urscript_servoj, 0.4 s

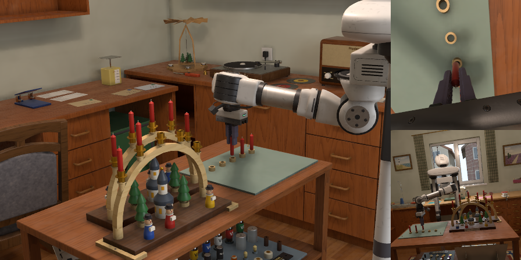R joints -15 99 100 85 80 81 31, 755 -260 88, 0 0 -100, 98 -18 0, 13. Torso joints 634. Base. Camera -143 1484 706, 50 -82 -28, -86 -51 -3
servoj([-0.2646, 1.7209, 1.7432, 1.4889, 1.4038, 1.4141, 0.5490])
rq_move(225)
set_torso([0.634])
set_base([0.000, 0.000, 0.0000])

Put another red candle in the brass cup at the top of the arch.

servoj([-0.4686, 1.8240, 1.6449, 1.6749, 1.3227, 1.4756, 0.5628])
rq_move(255)
set_base([0.000, 0.000, 0.0001])
